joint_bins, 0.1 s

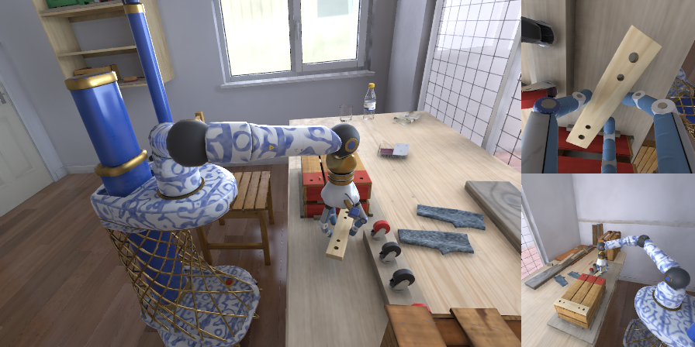R joints 48 73 78 89 -73 79 -137, 581 -50 842, 0 0 -100, -99 10 0, 46, tips 0 -35 147, 24 16 145, -24 17 145. Torso joints 494. Base. Camera 620 -635 1333, -34 81 -48, 94 33 -10

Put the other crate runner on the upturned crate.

127 124 128 127 132 129 143 53 128 128 128 128 128 128 128 128 128 128 128 128 128
